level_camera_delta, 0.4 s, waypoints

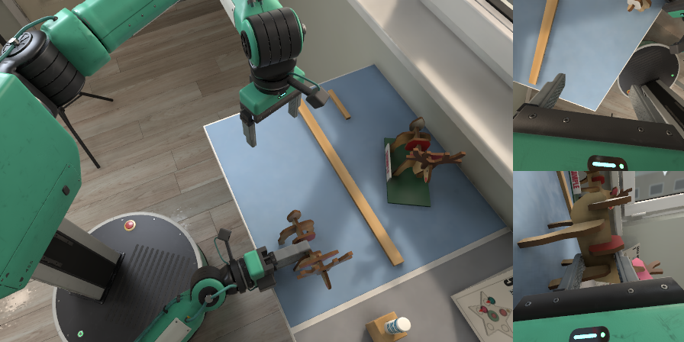R 56 725 200, 94 1 35, 1 -100 0, 47. L 1 560 405, -1 100 -2, -77 -2 -64, 99. Base. Camera 798, -5 88 48, 100 6 0

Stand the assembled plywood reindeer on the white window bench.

R493500498499500500508 L500500500 B500500500
